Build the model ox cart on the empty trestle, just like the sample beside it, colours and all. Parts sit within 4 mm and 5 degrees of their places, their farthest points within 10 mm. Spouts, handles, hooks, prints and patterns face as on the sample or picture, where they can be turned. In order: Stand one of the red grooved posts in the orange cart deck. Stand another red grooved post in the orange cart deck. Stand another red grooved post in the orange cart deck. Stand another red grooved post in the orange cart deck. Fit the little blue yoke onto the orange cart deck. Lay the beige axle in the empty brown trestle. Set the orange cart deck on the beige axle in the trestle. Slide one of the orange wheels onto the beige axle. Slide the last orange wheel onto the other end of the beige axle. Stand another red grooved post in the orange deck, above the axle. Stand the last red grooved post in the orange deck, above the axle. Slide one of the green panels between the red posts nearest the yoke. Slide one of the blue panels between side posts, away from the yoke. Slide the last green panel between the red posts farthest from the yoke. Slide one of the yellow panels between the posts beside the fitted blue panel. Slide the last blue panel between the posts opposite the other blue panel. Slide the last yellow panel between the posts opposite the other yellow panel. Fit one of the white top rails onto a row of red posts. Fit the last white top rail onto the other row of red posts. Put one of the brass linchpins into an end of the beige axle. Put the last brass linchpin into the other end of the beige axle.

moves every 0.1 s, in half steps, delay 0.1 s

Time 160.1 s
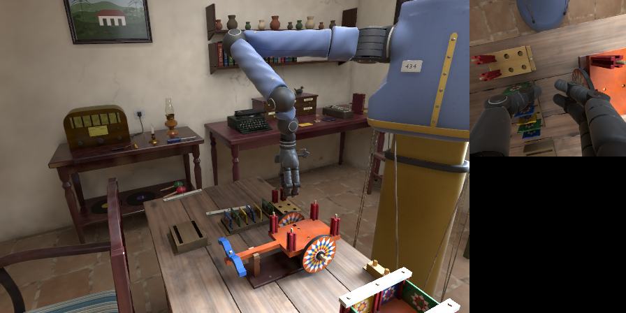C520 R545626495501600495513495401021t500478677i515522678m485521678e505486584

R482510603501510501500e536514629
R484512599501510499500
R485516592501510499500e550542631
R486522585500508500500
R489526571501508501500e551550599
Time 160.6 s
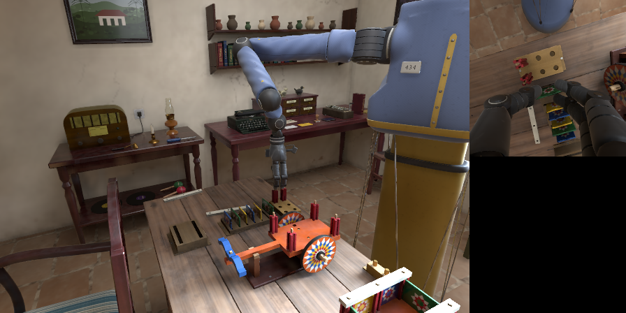C520 R540630521502600495505495400021t500478677i515522678m485521678e517494618

R490526555501506501500e543542573
R493524541501504501500
R494520525
R500512511500502500500
R503504506
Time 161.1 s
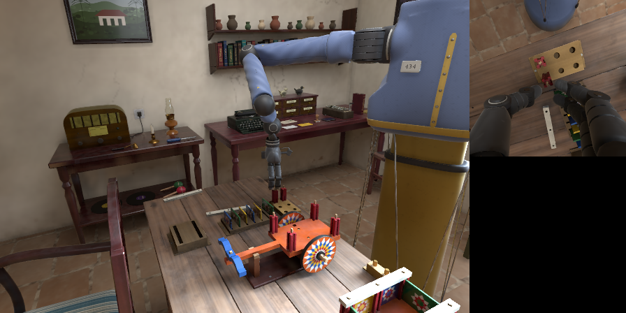C520 R537637531501600495501495400021t500478677i515522678m485521678e523500628

hold
R503498500
hold
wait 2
R506506497501498501500
R507516496501496501500
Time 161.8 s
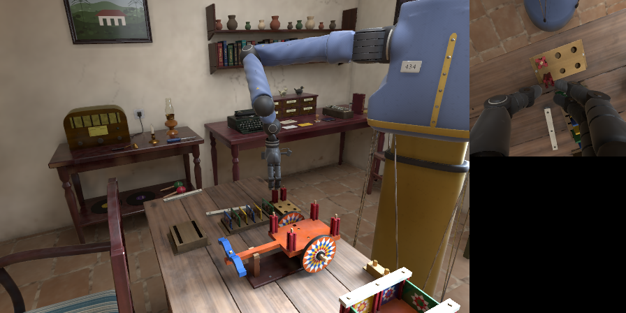C520 R537637531501600495501495400021t500478677i515522678m485521678e524500629

R504524496
R501526499
R503522500
R504514501
R503506500
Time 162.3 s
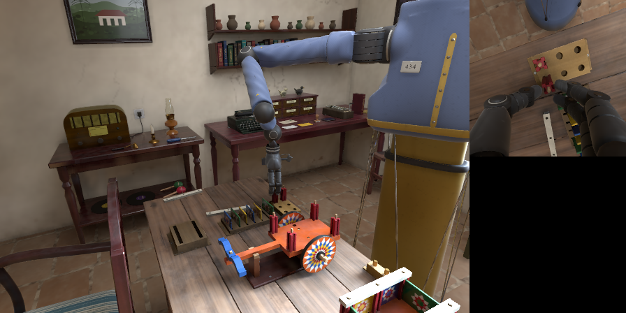C520 R538644530501600496503496400021t500478677i515522678m485521678e521502624

hold
hold
Rt500504500i500497500m500496500
Rt500505500i500496500m500495500
Rt500505500m500495500
Rt500505500i500496500m500495500
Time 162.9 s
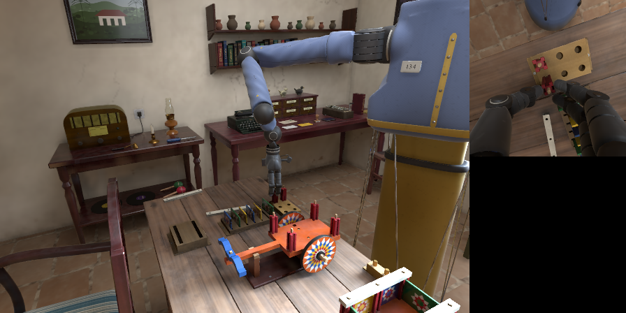C520 R538645530501600496503496400015t500481677i515519678m485518678e521502624

Rt500499500i500501500m500495500
Rt500499500m500495500
Rm500494500
Rm500494500
Rt500502500i500499500m500499500
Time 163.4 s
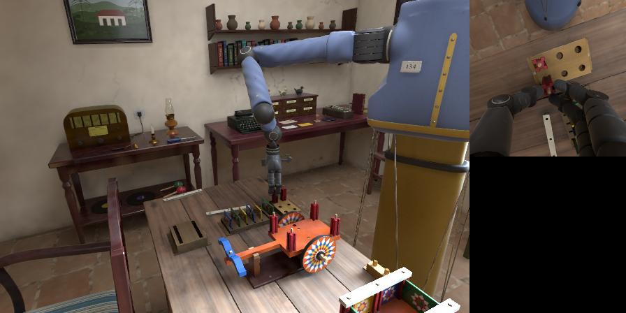C520 R538645530501600496503496400011t500481677i515520678m485511678e521502624

Rt500506498i500496499m500498498
Rt500509497i500493498m500496497
Rt500510496i500491497m500494497
hold
Rt500507497i500490497
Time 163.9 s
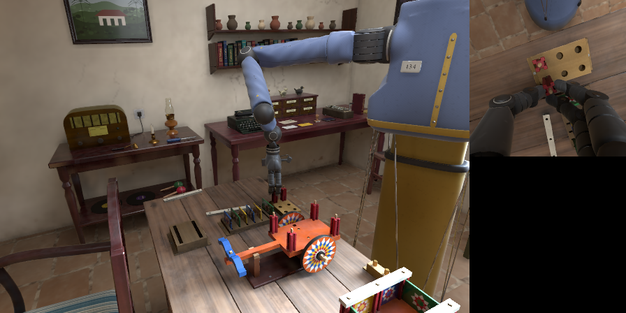C520 R538645530501600496503496400004t500485676i515520678m485505676e521502624

hold
hold
R504486499t500513494i500484494m500494497
R504472499t500522489i500477491m500488494
R503450500t500524487i500475489m500487493
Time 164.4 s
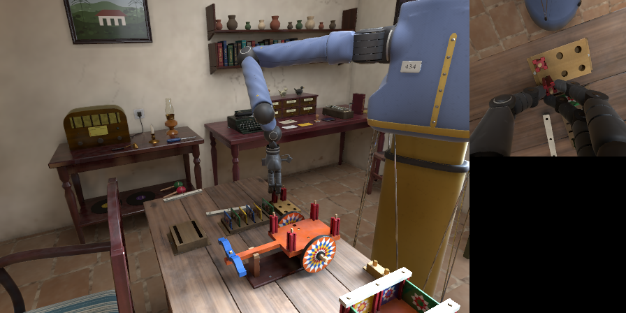C520 R538644530501600496503496400002t500486675i515520678m485502675e521502625

R503428500t500523488m500490495
R503408497t500521489i500473489
R503398494500498500500
R503396483500490500500
R506402469501482499500
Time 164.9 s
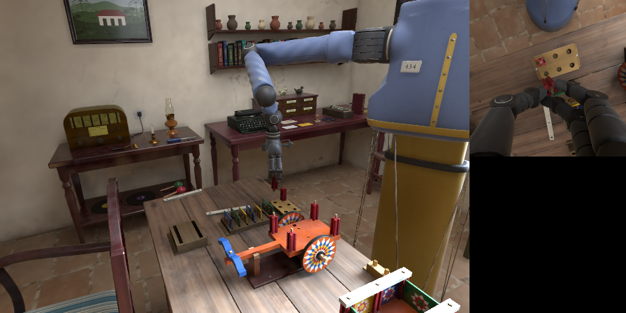C520 R538624530501600495503495400000t500488675i515520678m485496672e526498632

R507428450501472499500
R507458436501466499500
R508480429501462499500e459484428
R510492431500462497500e461486428
R510496433499462499500e467490431
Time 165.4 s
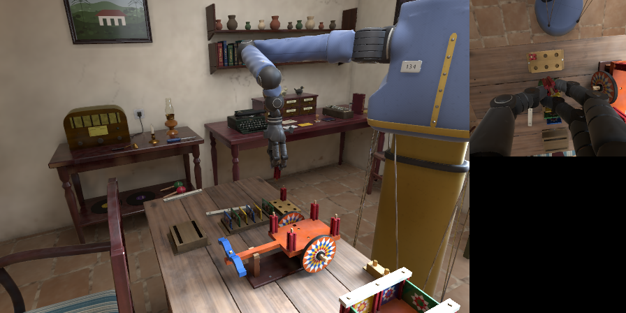C520 R539609515503600496532495405000t500488675i515520678m485496672e517493617

R510498436499462499500e470494431
R510496436499462499500e471492432
R510496433499464499500
R511500435499464499500t500521490i500472488
R510498433500462497500
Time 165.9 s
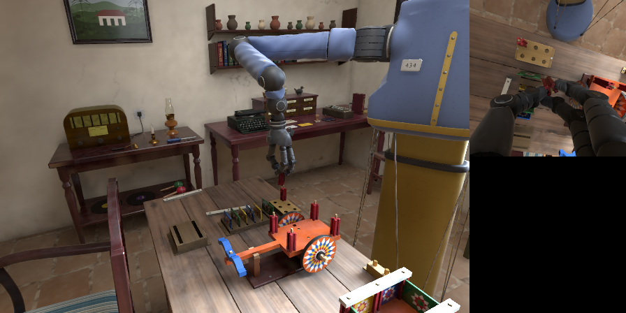C520 R541609498506600497562494422000t500488675i515520678m485496672e508491595

R510496433500462497500
R510496433500464500500e483494424
R510498436500464500500e485492424
R511496435499462499500e490492425
R510494433499462499500
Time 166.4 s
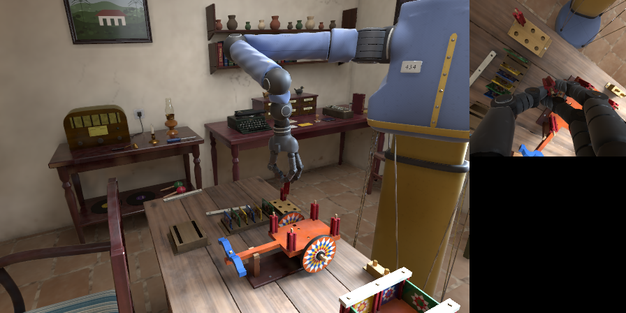C520 R542609482508600500583493445000t500488675i515520678m485496672e504489577

R510498433500464500500
R508496432501462499500
R510498433501464499500
R510500439500466500500
R510506445500468500500
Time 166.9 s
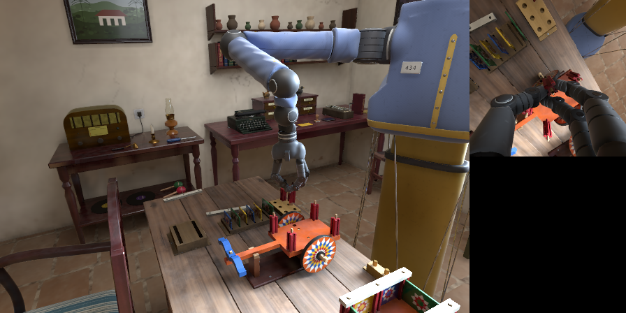C520 R544609462509600504598492480000t500488675i515520678m485496672e502487551

R508518455500472500500i500471487e503504441
R507526462500478500500e503506449
R506530477500488500500
R506528491500494500500
R504516499
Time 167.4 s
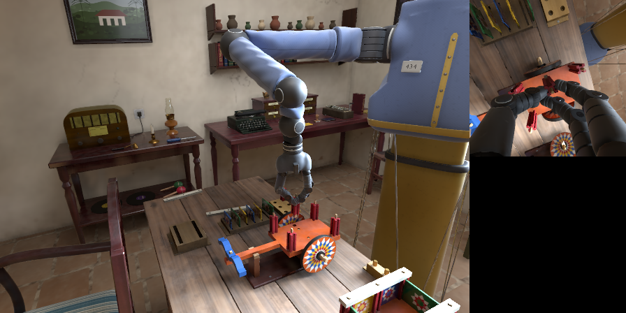C520 R545615452509599507600491500000t500488675i515520678m485496672e503489538

R503506500
R503502500
hold
hold
hold
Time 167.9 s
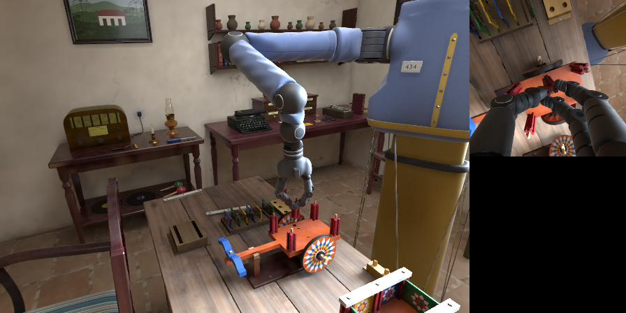C520 R545617452508599507600492501000t500488675i515520678m485496672e503490538

hold
R500504503500502497500
R499512504501502496500
R499516504501502496500t500520490i500471486
R501512501
R501506501
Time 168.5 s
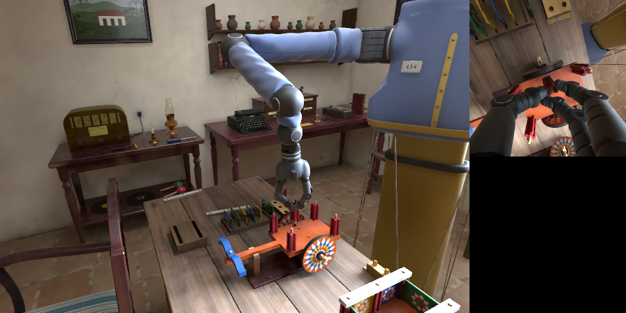C520 R545620452511599507599489499000t500488675i515520678m485496672e503492539

hold
R503500500
R504502499
R503504500
R503504500
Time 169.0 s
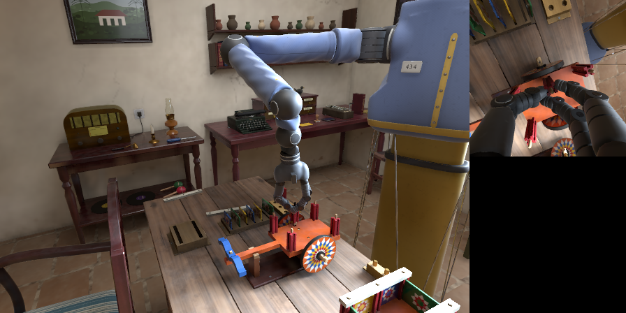C520 R544622453511599507599489499000t500488675i515520678m485496672e503493539

hold
hold
hold
R503504500
R503508500499500499500
R503512503
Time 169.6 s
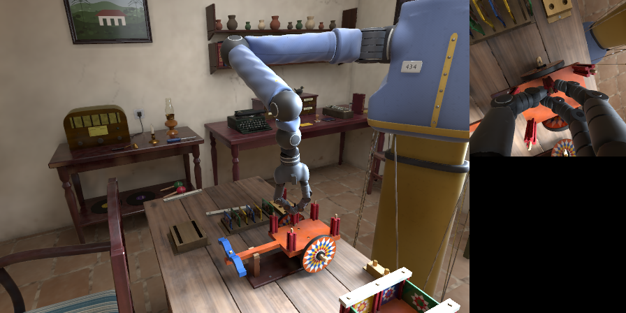C520 R544623453511599507599489499000t500488675i515520678m485496672e503494539

R503516503
R503518503499500501500
R503518503
R503516503
R503514503t500519491i500470486
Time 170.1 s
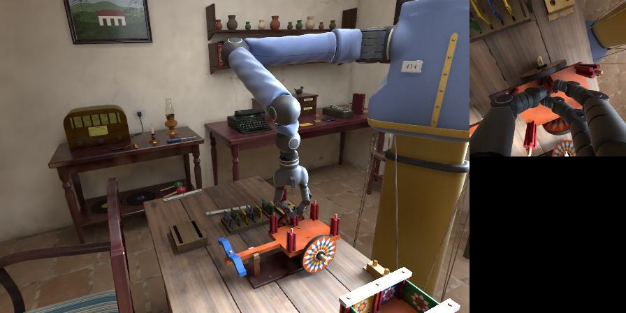C520 R544626453511599506599489499000t500488675i515520677m485496672e503496540

hold
Rt500524487i500476491
hold
R503512503
R503510503
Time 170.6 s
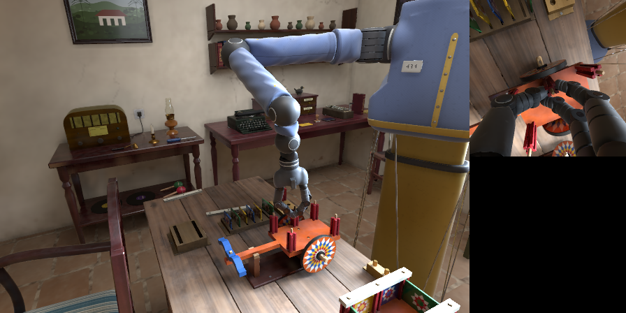C520 R544626453512599506599488499000t500490674i515521678m485496672e503497540

R504506501
R503502500t500522488m500492496
R503498500
R503496500
Ri500474490
hold
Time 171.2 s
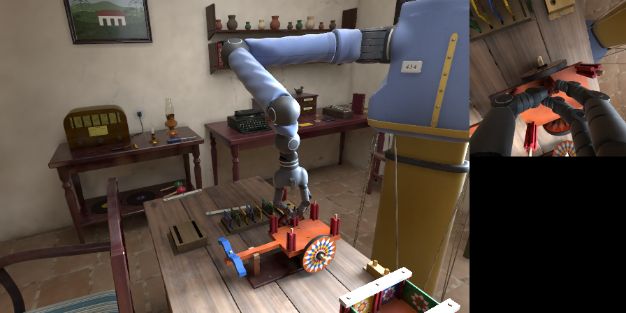C520 R544626452512599506599488499000t500490674i515522678m485497672e503496540

hold
R503498500500504500500t500518491i500478492m500496498
R504498501500508500500t500512495i500482495m500500501
R504498501500508500500t500509496i500485496m500502502e499498501
R504498501500506500500t500507497i500487496m500503502
R506498500500506500500t500506497i500488496m500504502
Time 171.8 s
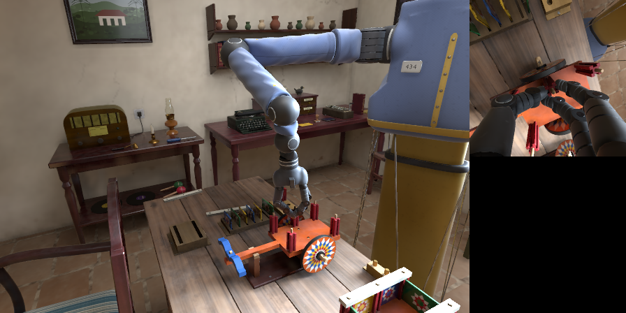C520 R544626453512599505599488494000t500489675i515522679m485498673e503496540

Rt500505498i500489497m500504502
Rt500504499m500504502
Rt500503499i500490497m500504502
hold
Ri500491497
Rt500503499
Ri500492498
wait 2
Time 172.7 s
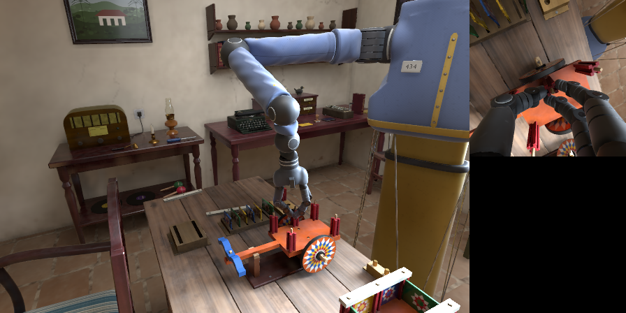C520 R544626453512599505599488493003t500487675i515522679m485503676e503496540

Rt500501500i500496499
Rt500500499i500499500m500499500
Rt500498500i500501500m500502500
Rt500497500i500503500m500503500
Rt500496500i500504499m500505500
R503498500t500494500i500505499m500513501
Rt500494501i500503499m500514502
Ri500499500m500512502
Rt500497501i500495500
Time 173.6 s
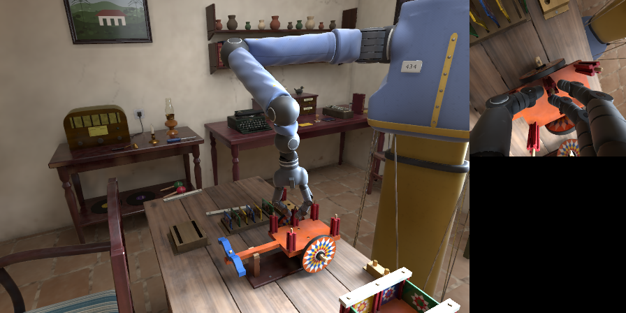C520 R544626453512599505599488493019t500480676i515527678m485516677e503496540

Ri500494500
Rm500502501
hold
hold
R503488500i500498499
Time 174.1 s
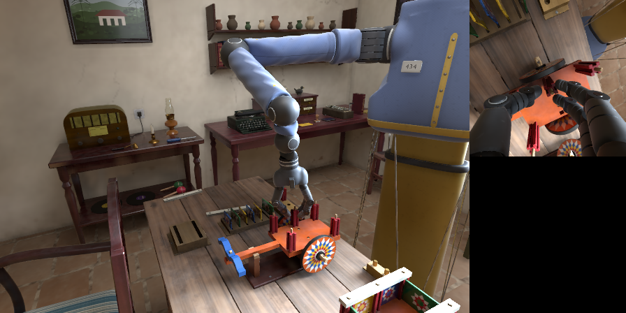C520 R544626453512599505599488493021t500478676i515522678m485521678e503496540

R503474500
R501452501
R503440508i500498500
R504448541500500503500i500499500
R509468576499498504500i500501500
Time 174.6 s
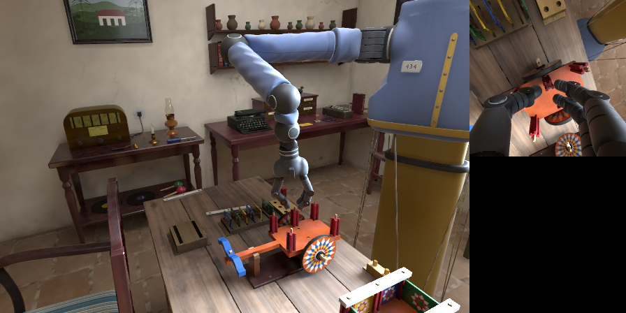C520 R544615456511599505599489493020t500478676i515520678m485521678e502490546

R510496598i500501500e499498592
R509514599499496501500e502504592
R509524599
R510528598500498503500
R512528596500498503500
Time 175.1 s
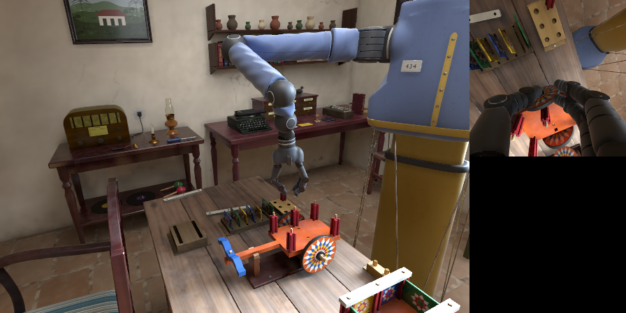C520 R546619482509600503600491495021t500478676i515521678m485521678e503492571

R512528599500496503500
R510526598499496504500
R510526598e526516605
R510528598499498501500e532512607
R509528596499496501500
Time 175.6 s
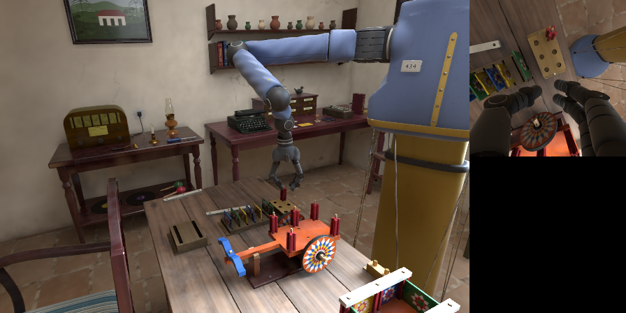C520 R548626506506600502600494498021t500478676i515521678m485521678e507497592

R509528590500498503500
R509524582500498503500
R507524569500498503500
R507522555
R506518540499498501500
